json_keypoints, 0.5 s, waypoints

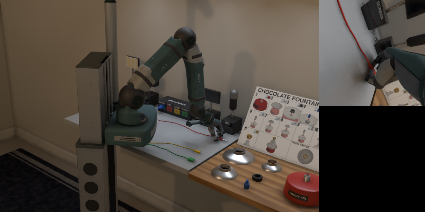R 455 273 -2, 39 -16 -91, 44 90 3, 2, tips 18 34 106, 18 58 107, 7 43 68. Base. Camera 355 -1684 946, -10 92 -37, 99 11 1
{"arm": {"points": [407.7, 292.4, 107.1, 450.1, 263.7, -1.9, 459.7, 283.3, -1.2], "thumb": [17.5, 33.9, 105.7], "index": [18.4, 58.3, 107.3], "middle": [6.6, 43.4, 67.8]}, "base": [0.0, 0.0, 0.000]}

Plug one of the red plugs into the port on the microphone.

{"arm": {"points": [407.8, 292.2, 137.2, 450.4, 264.2, 28.1, 459.5, 282.8, 28.8], "thumb": [18.7, 43.5, 100.8], "index": [20.5, 48.4, 102.4], "middle": [6.6, 44.5, 63.8]}, "base": [-0.1, 0.0, -0.001]}
